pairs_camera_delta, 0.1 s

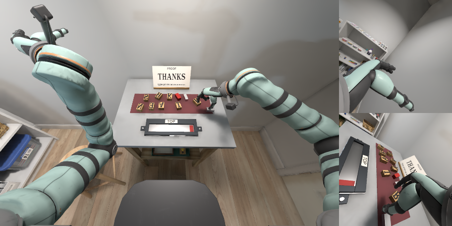R 164 -43 532, -5 57 82, -74 -57 35, 34, tips 13 7 105, 13 71 105, 6 37 62. L -334 -211 299, -21 -80 57, 98 -18 12, 81, tips 13 10 103, 18 -89 104, 3 -89 105. Base. Head 0 45. Camera 499, 0 -56 -83

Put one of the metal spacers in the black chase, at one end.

R: position x=+16 y=-1 z=-1 rotation rx=+8.9 ry=+0.3 rz=-12.9 grip=+1 thumb thumb_x=+0 thumb_y=+0 thumb_z=+0 index index_x=+0 index_y=+0 index_z=+0 middle middle_x=+0 middle_y=+0 middle_z=+0 | L: position x=+0 y=+0 z=+0 | base forward=+0 left=+0 turn_left=+0.0 | head pan=+0.1 tilt=+0.0
